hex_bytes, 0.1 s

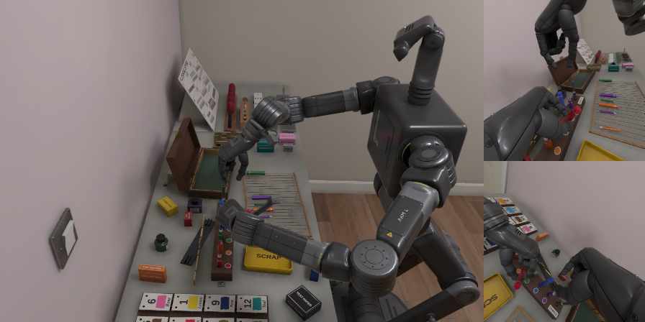R -16 731 1001, -1 100 -1, -97 -1 -26, 11, tips 15 28 124, 15 65 126, 7 44 74, -10 41 66, -21 40 59. L 10 832 930, 21 84 50, 64 27 -72, 3, tips 15 -34 125, 16 -59 125, 7 -45 63, -10 -43 56, -22 -42 51. Base. Camera 980, 1 56 83, 100 -2 0

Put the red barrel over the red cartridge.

7F77FD801800800800E1580080080080080080080080080080080080080080080078B80D73787C9116FFFFF800800800800800800800800800800800800800800800800800800
